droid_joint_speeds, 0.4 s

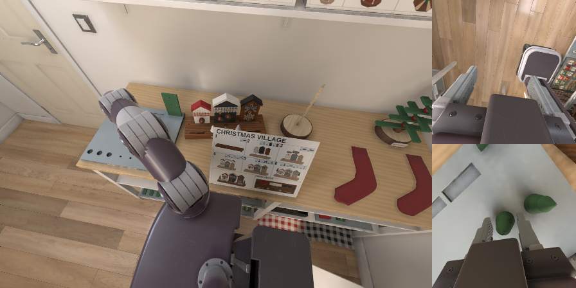R joints 38 57 31 51 -33 43 106, 411 -565 64, -19 -32 -93, -87 49 1, 46. L joints 48 18 25 104 0 33 -48, 301 453 208, 0 0 -100, 0 -100 0, 94. Torso joints 753. Base. Head -80 59. Camera -46 -67 833, 9 -51 -86, -98 -17 0

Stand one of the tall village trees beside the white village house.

[0.01, -0.02, 0.01, 0.01, 0.01, -0.03, 0.00, 0.72, 0.00, 0.00, 0.00, 0.00, 0.00, 0.00, 0.00, 0.00, 0.000, 0.000, 0.000, 0.000, 0.00, 0.00]
